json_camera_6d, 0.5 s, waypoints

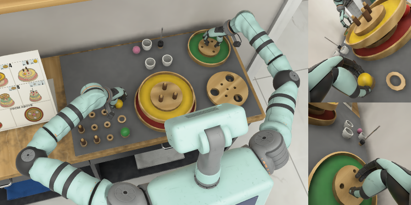R 251 -254 1453, -3 45 89, -94 -31 13, 24, tips 12 21 105, 17 57 105, 3 58 105. L -142 0 1317, -5 45 89, -64 67 -38, 30, tips 13 -18 104, 20 -61 105, 5 -60 105. Base. Camera 1226, 5 -45 -89
{"right": {"position": [0.251, -0.254, 1.453], "rotation": [-0.331, 0.838, -0.433, -0.943, -0.306, 0.129], "gripper": 0.024, "thumb": [0.012, 0.021, 0.105], "index": [0.017, 0.057, 0.105], "middle": [0.003, 0.058, 0.105]}, "left": {"position": [-0.142, 0.000, 1.317], "rotation": [0.770, 0.587, -0.252, -0.637, 0.674, -0.375], "gripper": 0.030, "thumb": [0.013, -0.018, 0.104], "index": [0.020, -0.061, 0.105], "middle": [0.005, -0.060, 0.105]}, "base": [0.000, 0.000, 0.000]}

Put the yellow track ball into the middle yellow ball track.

{"right": {"position": [0.251, -0.254, 1.453], "rotation": [-0.331, 0.838, -0.433, -0.943, -0.306, 0.129], "gripper": 0.024, "thumb": [0.012, 0.021, 0.105], "index": [0.017, 0.057, 0.105], "middle": [0.003, 0.058, 0.105]}, "left": {"position": [-0.140, -0.007, 1.301], "rotation": [0.764, 0.592, -0.256, -0.643, 0.668, -0.374], "gripper": 0.014, "thumb": [0.013, -0.025, 0.103], "index": [0.019, -0.056, 0.105], "middle": [0.005, -0.056, 0.104]}, "base": [0.000, 0.000, 0.000]}
